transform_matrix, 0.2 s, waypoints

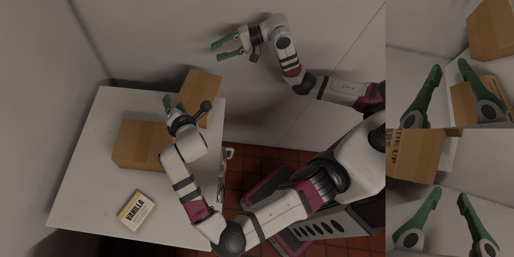R 602 120 1070, 49 76 -43, 35 28 89, 36. L 511 378 1080, 87 -28 -42, -50 -51 -70, 36. Camera 141 561 1700, 38 -26 -89, -60 -80 -3
right matrix: -0.796 0.350 0.494 0.602 0.592 0.281 0.755 0.120 0.126 0.893 -0.431 1.070; gripper: 0.036
left matrix: 0.019 -0.501 0.865 0.511 -0.817 -0.507 -0.276 0.378 0.577 -0.702 -0.419 1.080; gripper: 0.036

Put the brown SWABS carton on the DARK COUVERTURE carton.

right matrix: -0.757 0.368 0.539 0.632 0.640 0.255 0.725 0.112 0.130 0.894 -0.429 1.082
left matrix: -0.046 -0.448 0.893 0.510 -0.912 -0.346 -0.220 0.357 0.408 -0.824 -0.393 1.088
